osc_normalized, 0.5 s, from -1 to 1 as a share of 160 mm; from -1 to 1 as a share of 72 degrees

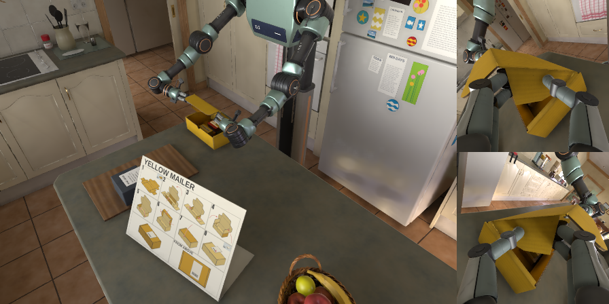R 503 -104 130, -46 86 -24, 61 50 61, 24, tips 0 -22 144, 12 20 146, -12 18 145. L 501 112 133, -39 -88 -27, -64 47 -60, 26, tips 0 24 144, 12 -22 146, -12 -18 146. Base. Camera 1226 1116 942, -46 -63 -63, -78 62 -4

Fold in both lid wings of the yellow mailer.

[-0.067, -0.001, -0.049, -0.010, 0.084, -0.026, 0.86, 0.000, 0.000, 0.000, 0.000, 0.000, 0.000, 0.000, 0.000, 0.000, -0.065, -0.003, -0.054, -0.001, 0.082, 0.023, 0.82, 0.000, -0.019, -0.009, 0.000, 0.016, -0.006, 0.000, 0.012, -0.006, 0.000, 0.000, 0.000]
